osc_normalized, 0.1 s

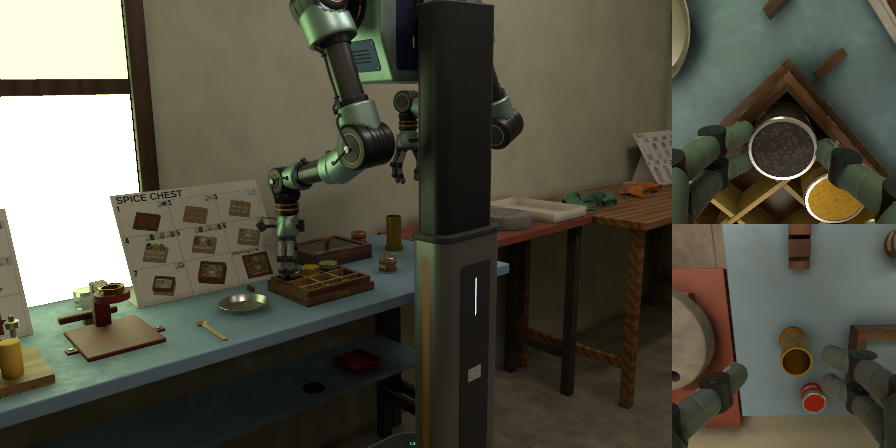R 332 -300 242, 0 0 -100, 0 100 0, 54, tips 0 -36 146, 12 35 147, -12 35 147. L 259 215 59, 0 0 -100, 68 -73 0, 43, tips 0 31 145, 12 -30 146, -12 -29 146. Base. Camera -1006 1073 486, 76 -61 -20, -63 -78 -3

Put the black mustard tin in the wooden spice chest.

[0.000, 0.000, 0.000, 0.000, 0.000, 0.000, 0.15, 0.000, 0.000, 0.000, 0.000, 0.000, 0.000, 0.000, 0.000, 0.000, -0.002, 0.000, -0.004, 0.000, 0.000, 0.000, 0.55, 0.000, 0.000, 0.000, 0.000, 0.000, 0.000, 0.000, 0.000, 0.000, 0.000, 0.000, 0.000]
